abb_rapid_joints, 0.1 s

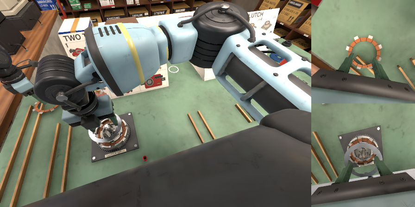R joints 128 -2 -95 95 -84 84 -84, 399 100 121, 0 0 -100, 0 -100 0, 64. L joints 119 35 -101 46 96 -82 -43, 663 396 52, -2 3 -100, -81 -58 0, 54. Torso joints 343. Base. Camera 201 -21 481, 53 -17 -83, -30 -95 0
T_ROB_R: MoveAbsJ [127.7,-2.4,-95.4,94.6,-84.2,83.7,-83.5], vmax, fine, tool0;
T_ROB_R: g_MoveTo 64.2;
T_ROB_L: MoveAbsJ [119.5,34.8,-101.2,46.1,96.2,-81.6,-43.5], vmax, fine, tool0;
T_ROB_L: g_MoveTo 54.1;
Set_torso [343.5];
Set_base [0.0,0.0,0.0];

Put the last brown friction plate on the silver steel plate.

T_ROB_R: MoveAbsJ [125.2,-2.7,-97.6,93.4,-86.7,81.9,-84.4], vmax, fine, tool0;
T_ROB_R: g_MoveTo 67.3;
T_ROB_L: MoveAbsJ [117.4,30.0,-101.8,38.8,95.8,-83.9,-45.8], vmax, fine, tool0;
Set_base [-0.1,-0.1,0.0];
